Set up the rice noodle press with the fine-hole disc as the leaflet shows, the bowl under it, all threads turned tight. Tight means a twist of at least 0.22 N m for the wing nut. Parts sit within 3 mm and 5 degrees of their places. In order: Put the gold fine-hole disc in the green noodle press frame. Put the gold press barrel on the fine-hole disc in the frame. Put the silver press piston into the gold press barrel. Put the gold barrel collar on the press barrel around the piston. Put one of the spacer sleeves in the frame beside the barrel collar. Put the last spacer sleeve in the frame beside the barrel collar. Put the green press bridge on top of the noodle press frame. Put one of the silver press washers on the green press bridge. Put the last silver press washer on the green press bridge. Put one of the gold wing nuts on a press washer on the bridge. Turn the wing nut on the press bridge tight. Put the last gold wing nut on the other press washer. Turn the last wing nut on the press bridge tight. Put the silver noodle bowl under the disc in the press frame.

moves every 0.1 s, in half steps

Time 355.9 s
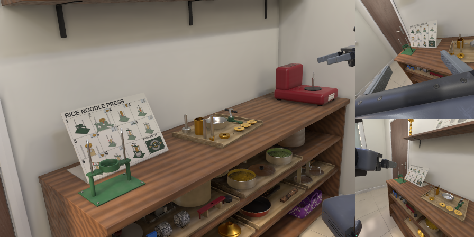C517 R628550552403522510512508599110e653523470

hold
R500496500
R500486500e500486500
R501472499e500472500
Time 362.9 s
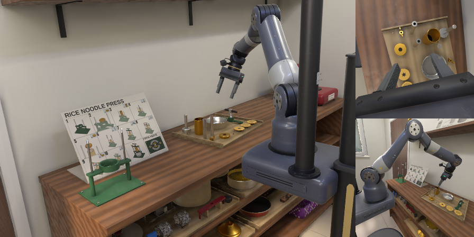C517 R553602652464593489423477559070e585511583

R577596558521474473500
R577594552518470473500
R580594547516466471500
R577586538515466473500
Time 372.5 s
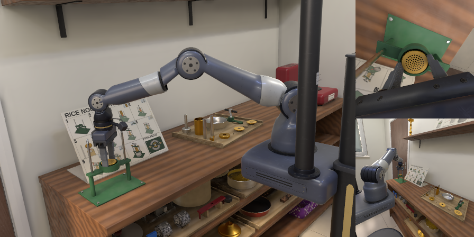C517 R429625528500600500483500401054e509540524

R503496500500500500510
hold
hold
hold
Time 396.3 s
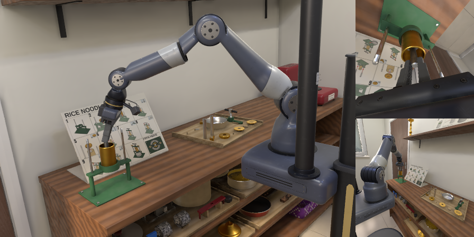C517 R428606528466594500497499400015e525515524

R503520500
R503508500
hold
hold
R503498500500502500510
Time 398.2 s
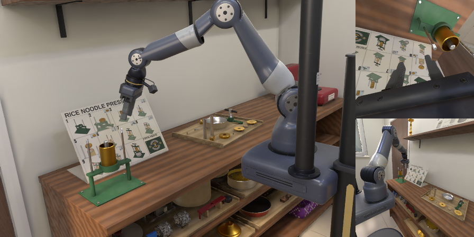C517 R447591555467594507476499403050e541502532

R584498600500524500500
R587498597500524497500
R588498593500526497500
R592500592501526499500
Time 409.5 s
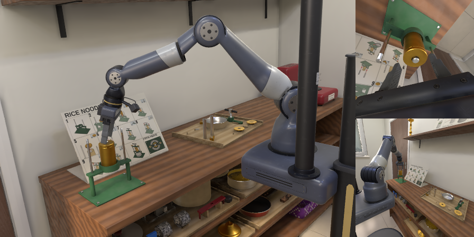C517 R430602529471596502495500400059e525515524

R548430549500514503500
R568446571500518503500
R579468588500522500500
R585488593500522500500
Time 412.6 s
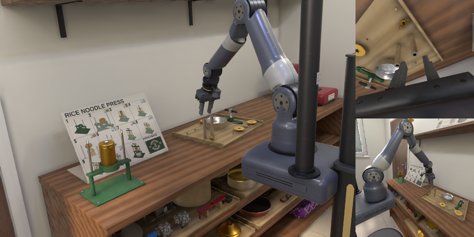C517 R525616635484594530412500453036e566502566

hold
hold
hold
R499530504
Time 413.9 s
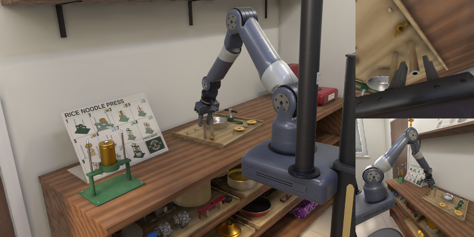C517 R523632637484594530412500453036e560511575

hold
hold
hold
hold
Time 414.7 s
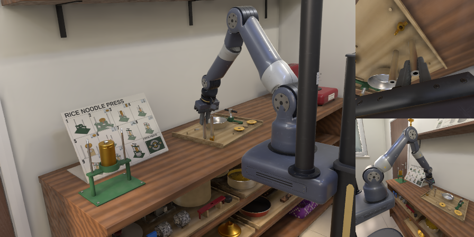C517 R523629637484594530412500453017e561510574

R499428496501498501500
R491408489501494501500
R477398472500488500500
R462396455500486500500
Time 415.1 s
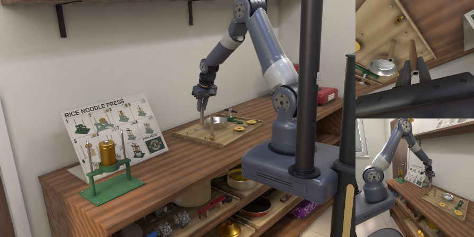C517 R520609633482594529415500447017e565501564

R449400443500484500500
R442408436499482499500
R441412435499480499500
R441414432500480500500
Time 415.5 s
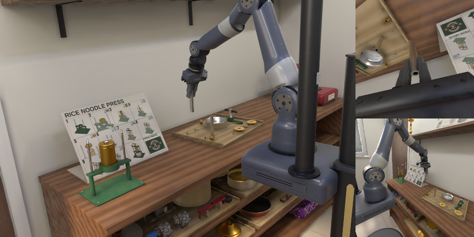C517 R507589619479594527423501436017e568493549

R435418426499478501500
R431426422499478501500
R426436421500478500500
R425446417500478500500
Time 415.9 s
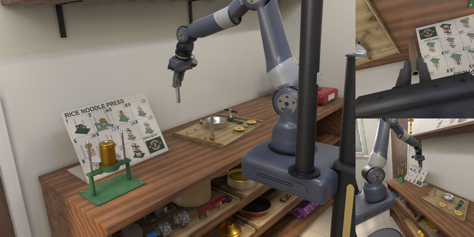C517 R492574602475594523434501425017e569490540

R422458411499476501500
R419472408499476501500
R416486408499478501500
R415494407499476501500
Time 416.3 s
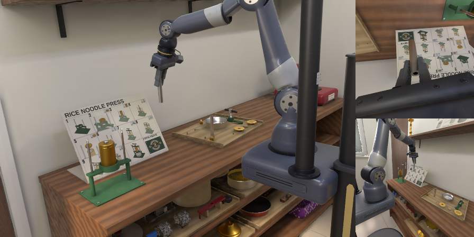C517 R474568582471594518448500414017e564491535

R418498407500476500500
R418498407500478500500
R416498405499478501500
R418500407499478501500
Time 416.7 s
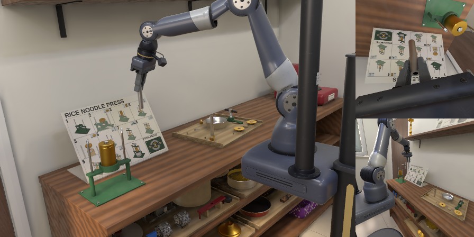C517 R455568561468594513464500407017e554494532

R419500405499478501500
R420498407499478501500
R418498407499478501500
R418498407500480500500
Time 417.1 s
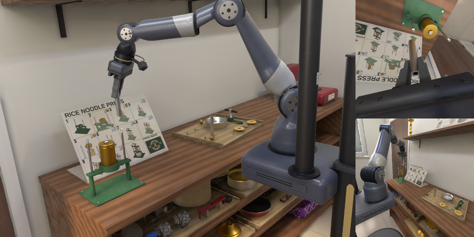C517 R437568541467594507479500402017e541501527

R418498407500480500500
R419500408500482503500
R426510415500484503500
R436522425499486501500
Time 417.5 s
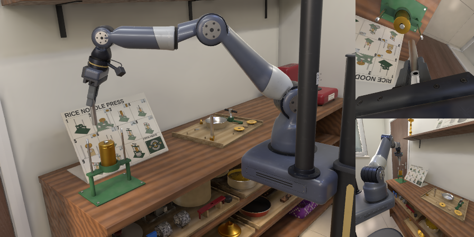C517 R420570521467594503492501400017e526514521

R457534450499490501500
R475540471499492501500
R493526487
hold
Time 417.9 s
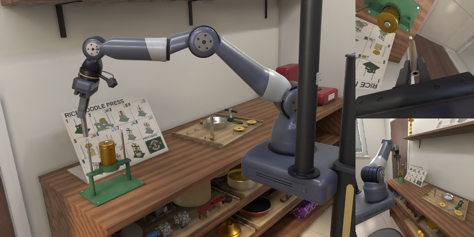C517 R414577515466594501497500400017e519523518

hold
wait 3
R504498501
R506496503
hold
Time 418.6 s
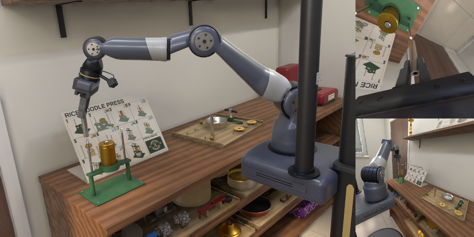C517 R415577515466594501497500400017e519522518

hold
hold
R503504500
R501512501
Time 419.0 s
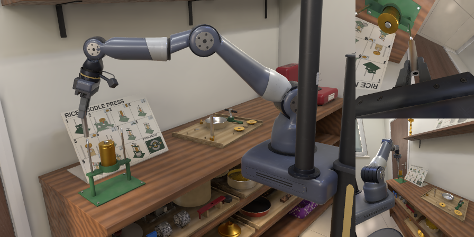C517 R415577516466594501497500400017e519522518

R501516501501500499500
R501516501500500497500
R501518501499500496500
R500518503497500497500
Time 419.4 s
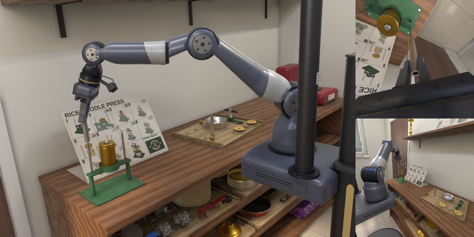C517 R414582516468595501497499400017e518524518

R501512504
R503508506
R500502500500500500500
R499500496
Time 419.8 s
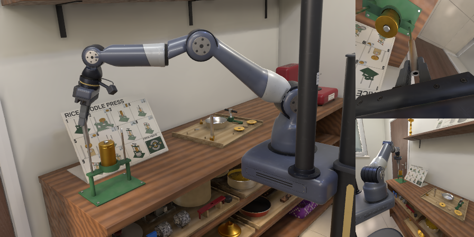C517 R414584516469595499497498400017e517525519

R504498496
R510498498
R508500500501500504500
R506504500503500506500
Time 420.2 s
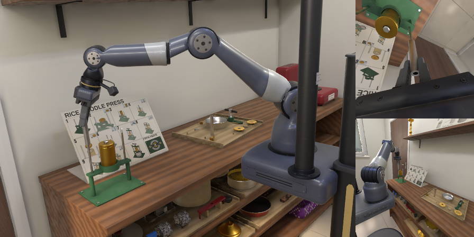C517 R415584516467594501497500400017e518524518

hold
hold
hold
hold
R503524500
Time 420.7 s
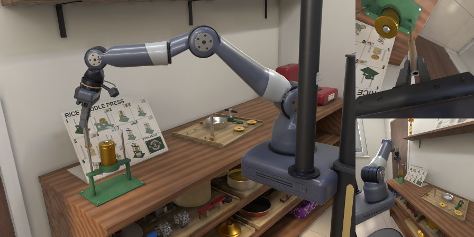C517 R415585516466594501497500400017e519523518

R503548500
R503560500
R503558500
R503560500
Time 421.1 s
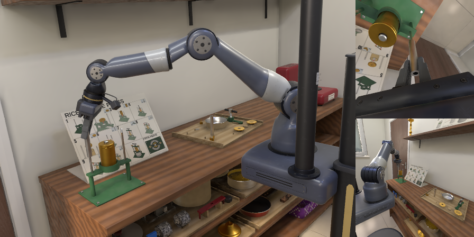C517 R415597516466594501497500400017e517525518

R503558500
R503552500
R504544501
R504530501
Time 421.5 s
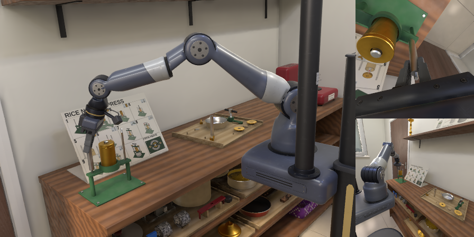C517 R415609516466594501497500400017e515528518

R503514500
R503506500
hold
hold
R503498500500500500513
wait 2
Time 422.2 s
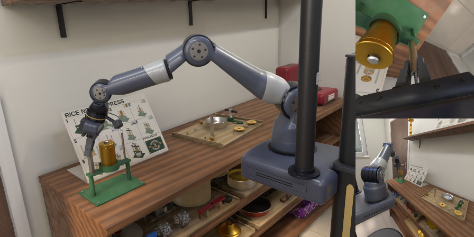C517 R415611516466594501497500400017e515529518

hold
hold
hold
hold
hold
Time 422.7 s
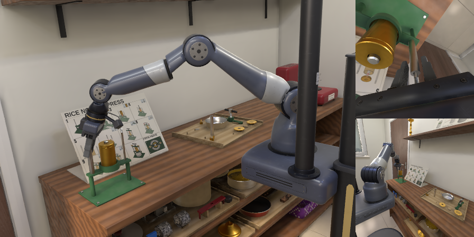C517 R415611516466594501497500400030e515529518

R503474500
R504448501
R510426510500504500500
R520418522500508500506
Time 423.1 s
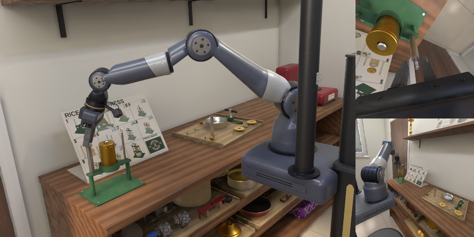C517 R416600517466594502495500400030e517525518

R543418544500512500500
R565426568500516500500
R579450585500520500500
R587474592500520500500
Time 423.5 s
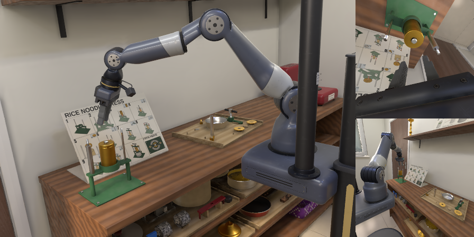C517 R430587532466594506482500402036e529511523

R588490593500520500500
R589496595500522500500
R591498596501524499500
R591498596501524499500
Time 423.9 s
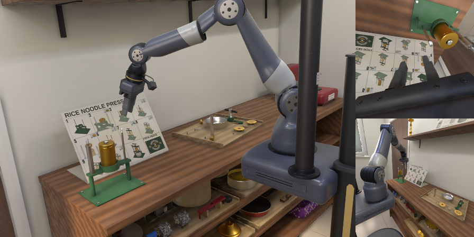C517 R449586553468594512466500406036e543500529

R589498595500524500500
R591498596500526500500
R589498595501526499500
R591498596501526499500
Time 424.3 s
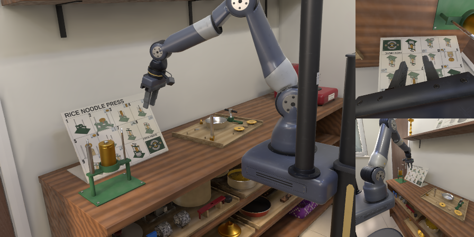C517 R468586574470594518449500414036e554495534

R590498597500526500500
R589500595500526500500
R589500595501526499500
R589498595501526499500
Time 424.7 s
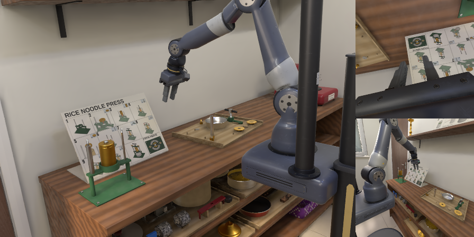C517 R487587594474594523433500426036e563492539

R589498595500526500500
R589500595500524500500
R589506595501524499500
R589514595501524499500
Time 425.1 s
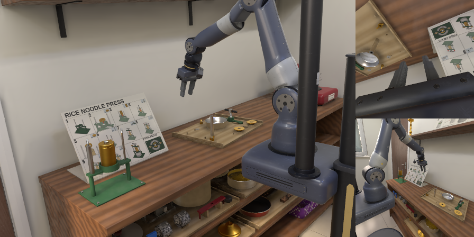C517 R506588615479594527421500439036e568492545

R585528590501524499500
R584544586501524499500
R579558582500522500500
R572568578500520500500
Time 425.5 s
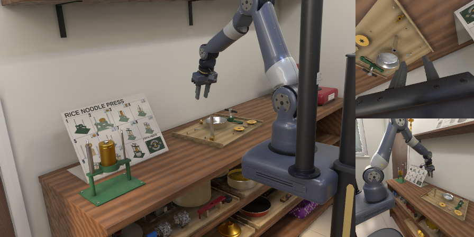C517 R524598633484594530412499453036e570495555

R565574568501518499500
R556578560503516500500
R540570542503512500500
R525558526501510499500
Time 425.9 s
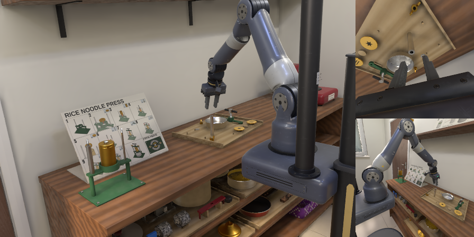C517 R534614645488594532407500463036e569502568

R512532511
hold
R501498499
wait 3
R499498499
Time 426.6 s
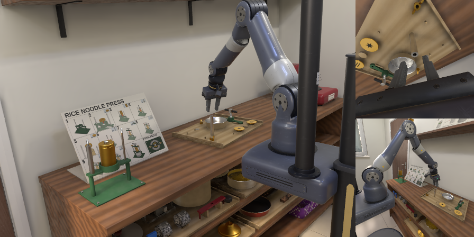C517 R535616646488594532406501465036e569505571

R497500497
hold
hold
hold
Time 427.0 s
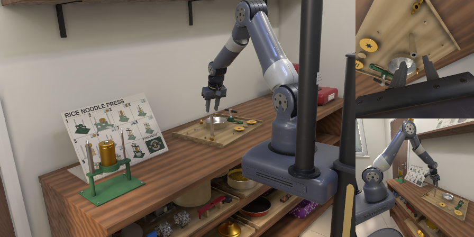C517 R535617646488594532406501465036e568505571

R499530504
R497560509
R499564510
R499550507
